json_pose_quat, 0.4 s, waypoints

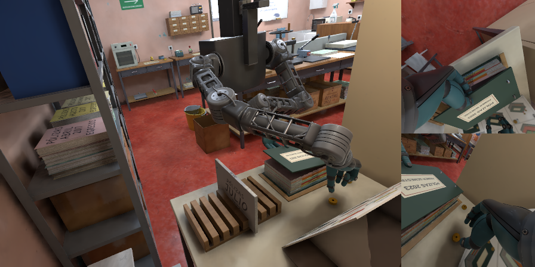R 670 -201 79, 0 0 -100, -1 100 0, 36, tips 15 21 125, 23 72 125, 6 72 125, -10 40 66. L 445 -150 90, 98 -16 -15, 17 12 98, 0, tips 14 -37 124, 22 -51 125, 5 -51 125, -13 -51 123. Base. Camera 918 -785 569, -78 43 -45, 54 83 -12
{"right": {"position": [0.670, -0.201, 0.079], "rotation": [0.001, -0.003, 1.000, -0.002], "gripper": 0.036, "thumb": [0.015, 0.021, 0.125], "index": [0.023, 0.072, 0.125], "middle": [0.006, 0.072, 0.125], "ring": [-0.010, 0.040, 0.066]}, "left": {"position": [0.445, -0.150, 0.090], "rotation": [0.528, 0.541, 0.530, 0.384], "gripper": 0.000, "thumb": [0.014, -0.037, 0.124], "index": [0.022, -0.051, 0.125], "middle": [0.005, -0.051, 0.125], "ring": [-0.013, -0.051, 0.123]}, "base": [0.000, 0.000, 0.000]}

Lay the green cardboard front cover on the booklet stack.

{"right": {"position": [0.670, -0.201, 0.052], "index": [0.024, 0.073, 0.125], "middle": [0.007, 0.072, 0.125], "ring": [-0.010, 0.041, 0.065]}, "left": {"position": [0.445, -0.151, 0.085], "rotation": [0.447, 0.605, 0.564, 0.341], "thumb": [0.012, -0.072, 0.106], "index": [0.019, -0.034, 0.116], "middle": [0.005, -0.039, 0.118], "ring": [-0.011, -0.042, 0.119]}}
